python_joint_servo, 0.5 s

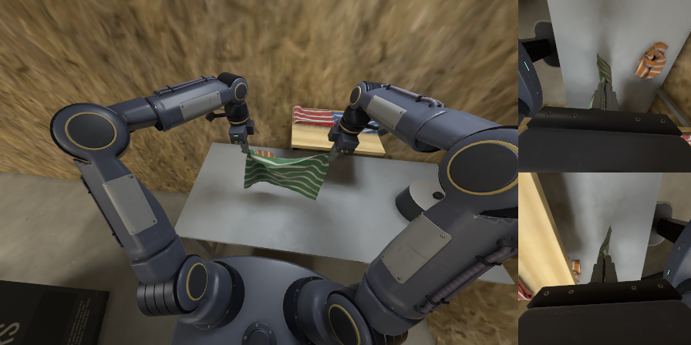R joints -22 26 -18 81 -7 76 -83, 500 -184 341, -1 10 -100, -100 -1 1, 2. L joints 10 33 42 81 -34 82 -55, 497 126 341, 0 -10 -99, 100 1 -1, 2. Torso joints 584. Base. Head 8 52. Camera 48 11 791, 61 9 -79, 14 -99 0
right.servo_j([-0.383, 0.459, -0.314, 1.412, -0.115, 1.321, -1.452])
right.gripper.move(0.002)
left.servo_j([0.183, 0.581, 0.729, 1.413, -0.596, 1.434, -0.951])
left.gripper.move(0.002)
torso.move(0.584)
base.move(0.000, 0.000, 0.000)
head.move(0.141, 0.907)

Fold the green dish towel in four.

right.servo_j([-0.378, 0.454, -0.327, 1.431, -0.143, 1.304, -1.451])
left.servo_j([0.190, 0.577, 0.714, 1.423, -0.622, 1.437, -0.969])
left.gripper.move(0.000)
head.move(0.138, 0.907)
